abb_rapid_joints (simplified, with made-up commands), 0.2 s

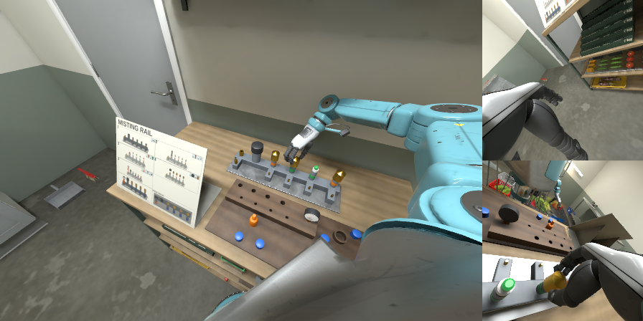R joints 79 75 -92 71 130 -76 -101, 409 -467 971, 1 1 -100, 8 100 1, 39, tips 15 19 124, 24 73 125, 6 74 125. L joints -59 35 11 112 21 -15 15, 150 400 754, 0 0 -100, -100 0 0, 96, tips 15 12 123, 21 -106 124, 4 -106 125. Torso joints 377. Base. Head -30 46. Camera 116 -40 1435, 61 -35 -71, -50 -87 0
T_ROB_R: MoveAbsJ [78.8,74.9,-91.7,70.8,130.5,-75.7,-100.7], v10, fine, tool0;
T_ROB_R: g_MoveTo 39.2;
T_ROB_R: Set_thumb [14.7,19.4,124.3];
T_ROB_R: Set_index [23.6,73.2,125.2];
T_ROB_R: Set_middle [6.2,74.1,125.2];
T_ROB_L: MoveAbsJ [-58.7,34.6,11.3,112.3,21.5,-14.9,15.0], v10, fine, tool0;
T_ROB_L: g_MoveTo 96.0;
T_ROB_L: Set_thumb [15.2,12.0,123.1];
T_ROB_L: Set_index [21.2,-105.7,124.2];
T_ROB_L: Set_middle [4.1,-106.2,125.3];
Set_torso [376.9];
Set_base [0.0,0.0,0.0];
Set_head [-29.8,45.5];

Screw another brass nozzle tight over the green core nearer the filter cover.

T_ROB_R: MoveAbsJ [82.6,63.7,-95.3,58.4,124.7,-94.2,-124.7], v300, fine, tool0;
T_ROB_R: g_MoveTo 39.0;
T_ROB_R: Set_thumb [14.3,19.8,124.3];
T_ROB_R: Set_index [23.5,72.9,125.1];
T_ROB_R: Set_middle [6.5,73.3,125.1];
T_ROB_L: MoveAbsJ [-58.6,34.6,11.1,112.0,21.5,-14.7,15.0], v10, fine, tool0;
Set_torso [378.0];
Set_base [-0.2,-0.1,0.0];
